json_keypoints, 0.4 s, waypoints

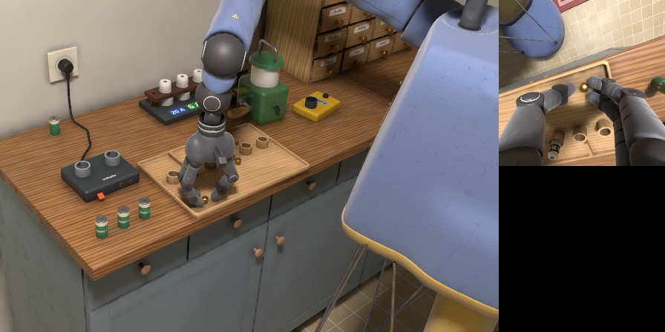R 473 226 889, 0 0 -100, 61 79 0, 20, tips 0 -22 177, 15 20 178, -15 21 178. Camera -201 1221 1817, 41 -71 -57, -83 -55 9
{"arm": {"points": [473.5, 226.7, 1009.2, 461.2, 210.4, 889.3, 485.7, 242.1, 889.2], "thumb": [0.0, -22.2, 176.6], "index": [15.2, 20.2, 178.0], "middle": [-15.2, 20.6, 178.0]}}

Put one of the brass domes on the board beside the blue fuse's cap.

{"arm": {"points": [473.3, 226.9, 1006.5, 463.2, 213.3, 886.5, 483.6, 239.7, 886.5], "thumb": [0.0, -17.1, 176.6], "index": [15.2, 15.3, 178.0], "middle": [-15.2, 15.6, 178.0]}}
